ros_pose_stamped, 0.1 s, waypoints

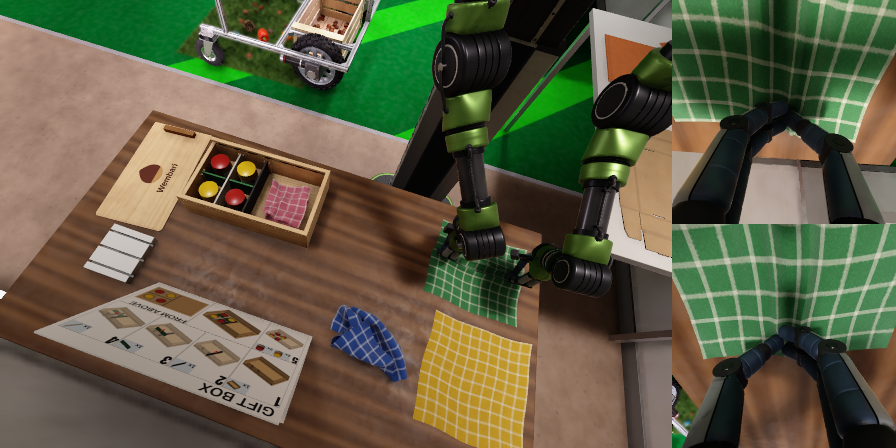R 377 56 18, 2 0 -100, 100 0 2, 0, tips 0 -9 146, 12 3 147, -12 4 148. L 377 261 19, 2 0 -100, -100 0 -2, 0, tips 0 8 146, 12 -4 147, -12 -3 148. Base. Camera 776 -191 813, -41 -8 -91, -34 94 7
right_pose: {position: {x: 0.3772, y: 0.0556, z: 0.0183}, orientation: {x: 0.706, y: 0.708, z: 0.008, w: 0.006}}
right_gripper: {position: 0.0000}
right_thumb: {thumb_x: 0.0000, thumb_y: -0.0092, thumb_z: 0.1461}
right_index: {index_x: 0.0115, index_y: 0.0027, index_z: 0.1472}
right_middle: {middle_x: -0.0115, middle_y: 0.0038, middle_z: 0.1476}
left_pose: {position: {x: 0.3768, y: 0.2608, z: 0.0187}, orientation: {x: -0.708, y: 0.706, z: -0.007, w: 0.009}}
left_gripper: {position: 0.0000}
left_thumb: {thumb_x: 0.0000, thumb_y: 0.0077, thumb_z: 0.1463}
left_index: {index_x: 0.0115, index_y: -0.0042, index_z: 0.1475}
left_middle: {middle_x: -0.0115, middle_y: -0.0031, middle_z: 0.1479}
base: {forward: 0.0000, left: 0.0000, turn_left: 0.000}

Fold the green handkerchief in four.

right_pose: {position: {x: 0.3774, y: 0.0548, z: 0.0163}, orientation: {x: 0.706, y: 0.708, z: 0.009, w: 0.007}}
right_thumb: {thumb_x: 0.0000, thumb_y: 0.0078, thumb_z: 0.1371}
right_index: {index_x: 0.0115, index_y: -0.0103, index_z: 0.1402}
right_middle: {middle_x: -0.0115, middle_y: -0.0103, middle_z: 0.1406}
left_pose: {position: {x: 0.3763, y: 0.2609, z: 0.0179}, orientation: {x: -0.708, y: 0.706, z: -0.006, w: 0.009}}
left_thumb: {thumb_x: 0.0000, thumb_y: -0.0103, thumb_z: 0.1373}
left_index: {index_x: 0.0115, index_y: 0.0108, index_z: 0.1405}
left_middle: {middle_x: -0.0115, middle_y: 0.0119, middle_z: 0.1400}
base: {forward: 0.0000, left: -0.0005, turn_left: 0.000}
